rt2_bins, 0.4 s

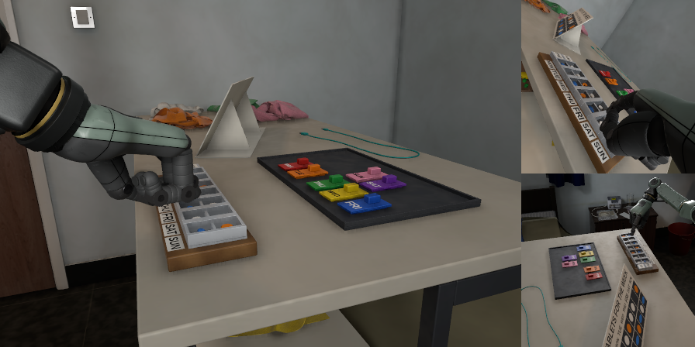R 414 -324 51, 16 14 -98, 75 62 21, 0, tips 41 93 113, 37 131 146, 7 49 77, -14 45 71. Base. Camera 448 -745 230, 20 94 -29, 98 -22 -3

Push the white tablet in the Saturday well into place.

0 127 125 127 127 127 127 255 128 128 128 128 128 128 128 128 128 128 128 128 128 128 128
